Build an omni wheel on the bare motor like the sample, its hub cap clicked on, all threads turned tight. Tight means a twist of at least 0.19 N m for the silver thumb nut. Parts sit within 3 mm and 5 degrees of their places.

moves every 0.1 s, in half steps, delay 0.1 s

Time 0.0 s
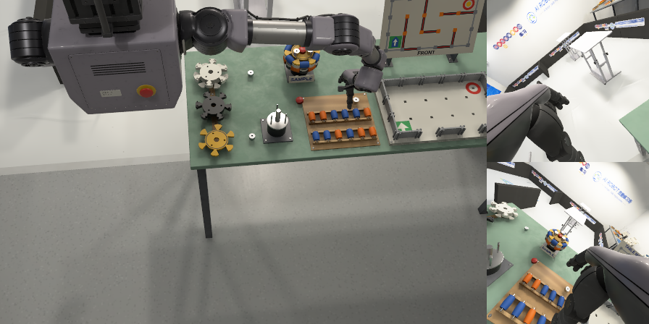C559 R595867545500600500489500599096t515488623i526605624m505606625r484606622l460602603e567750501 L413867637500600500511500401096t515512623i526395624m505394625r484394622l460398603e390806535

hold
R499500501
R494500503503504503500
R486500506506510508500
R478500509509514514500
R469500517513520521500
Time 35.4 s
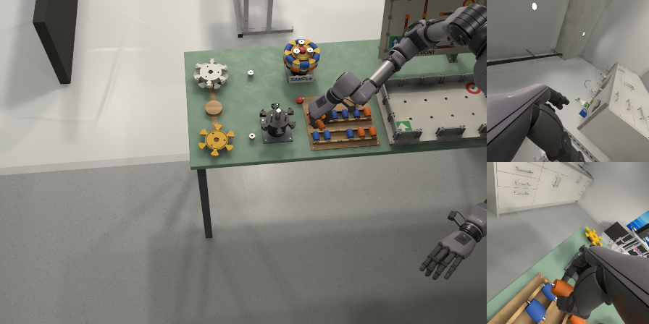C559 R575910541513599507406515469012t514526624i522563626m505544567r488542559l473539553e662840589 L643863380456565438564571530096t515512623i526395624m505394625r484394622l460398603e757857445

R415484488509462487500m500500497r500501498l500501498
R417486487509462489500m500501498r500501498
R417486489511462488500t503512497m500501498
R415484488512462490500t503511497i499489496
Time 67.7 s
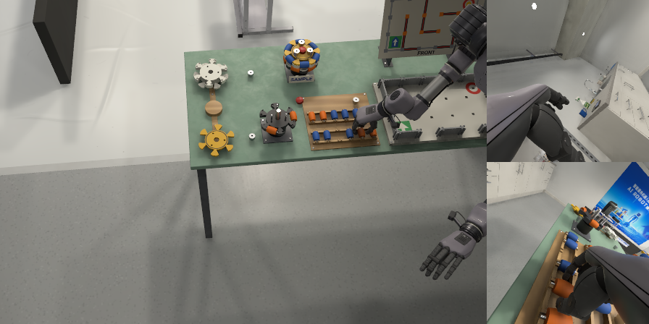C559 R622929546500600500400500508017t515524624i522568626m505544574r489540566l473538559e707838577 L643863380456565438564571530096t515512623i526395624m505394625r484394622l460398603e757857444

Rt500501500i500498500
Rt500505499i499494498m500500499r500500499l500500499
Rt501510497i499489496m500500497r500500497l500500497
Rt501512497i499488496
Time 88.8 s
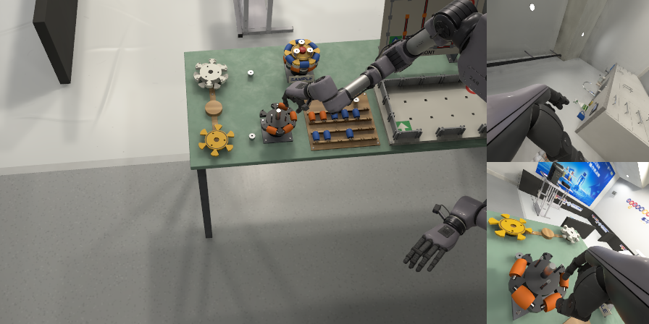C559 R553900553500600501423499564019t515523624i523570626m505544574r489540566l473538559e645850577 L632863386456565438564571530096t515512623i526395624m505394625r484394622l460398603e746857450

R582558545498432501500
R572566537498438501500
R560574532498448499500
R533566519498468499500
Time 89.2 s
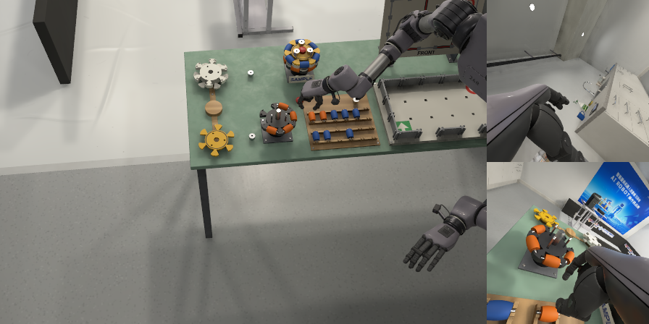C559 R570912562500600501402500521019t515523624i523570626m505544574r489540566l473538559e659836599 L632863386456565438564571530096t515512623i526395624m505394625r484394622l460398603e746857450

R512550507
R502528499
hold
hold
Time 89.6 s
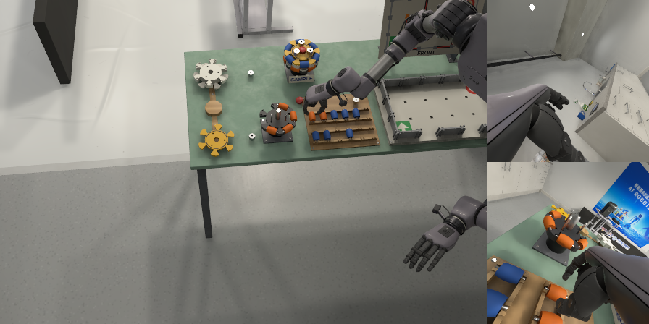C559 R574922565500600500400500507019t515523624i523570626m505544574r489540566l473538559e663837598 L632863386456565438564571530096t515512623i526395624m505394625r484394622l460398603e746857450

R500500500
hold
hold
hold
R500516500
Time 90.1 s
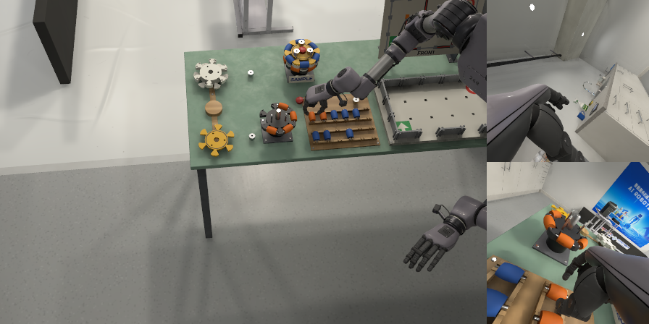C559 R574922565500600500400500508019t515523624i523570626m505544574r489540566l473538559e663837598 L632863386456565438564571530096t515512623i526395624m505394625r484394622l460398603e746857450

R500530500
R500534500
R500530500501500502500
R500518500
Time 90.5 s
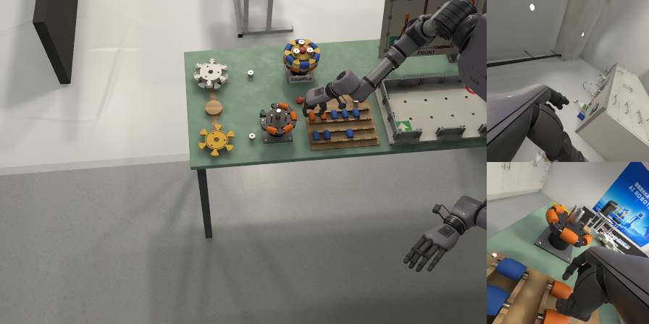C559 R574927565500600500400500508019t515523624i523570626m505544574r489540566l473538559e663840594 L632863386456565438564571530096t515512623i526395624m505394625r484394622l460398603e746857450

hold
hold
Rt500501500i500498500
Rt500504500i499495500
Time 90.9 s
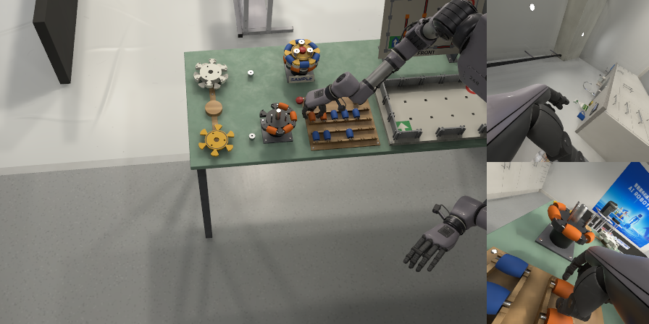C559 R574929565500600500400500508019t515523624i523570626m505544574r489540566l473538559e664842592 L632863386456565438564571530096t515512623i526395624m505394625r484394622l460398603e746857450

hold
Rt500504500i499495500
Rt500503500i500499500
Rt501501500i500497499
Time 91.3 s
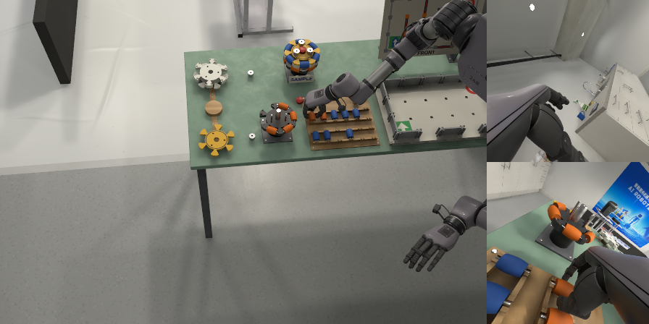C559 R574929565500600500400500508014t515526624i522566626m505544574r489540566l473538559e664842592 L632863386456565438564571530096t515512623i526395624m505394625r484394622l460398603e746857450

Rt501506499i500492498m500500498r500500499l500500499
Rt501510497i499487496m500500497r500500497l500500497
Rt501512497i499487496m500500497
R500498500t501513497i499487496m500500497r500500497
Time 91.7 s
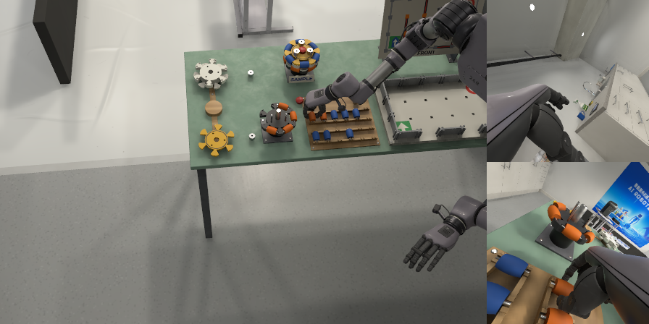C559 R574929565500600500400500508012t515527624i522564626m505544573r489540565l473538558e664842592 L632863386456565438564571530096t515512623i526395624m505394625r484394622l460398603e746857450

R500494500t501512497m500500497r500500497l500500498
R500478500m500500497l500500498
R500460500m500500497r500500497l500500498
R492436500499500496500m500500497r500501497l500501498
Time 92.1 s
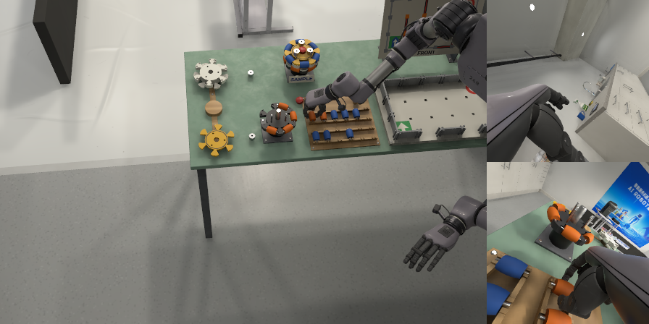C559 R574928565500600500400500508011t514528624i522564625m505544569r489540561l473538555e664841594 L632863386456565438564571530096t515512623i526395624m505394625r484394622l460398603e746857450

R480424497500500492500
R457418490500500487500t503511497m500500497r500501497l500501498
R438422481501500483500
R419432474503498480500
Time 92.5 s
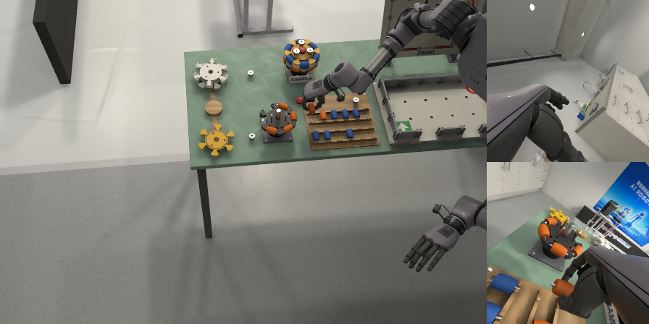C559 R570913564504600500400504508011t513528624i522564625m505544566r488541558l473539553e656832603 L632863386456565438564571530096t515512623i526395624m505394625r484394622l460398603e746857450

R410446472504498480500t503512497m500501498r500501499l500501499
R404454472504498480500
R404458472503498480500
R400456473503498480500
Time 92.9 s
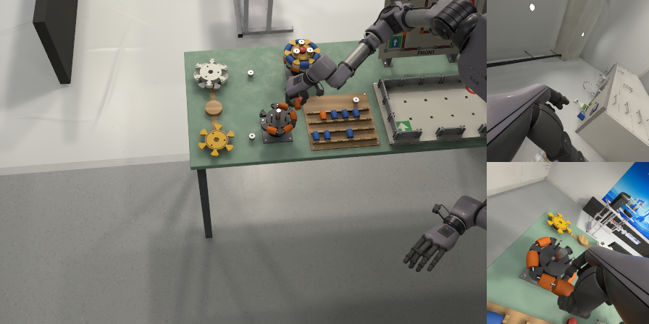C559 R553901559518598502402518507012t514528624i522564625m505545563r488542556l472540552e637832600 L632863386456565438564571530096t515512623i526395624m505394625r484394622l460398603e746857450

R402460473503500480500
R407472473503500482500
R410486472504498484500
R429514477502498487500
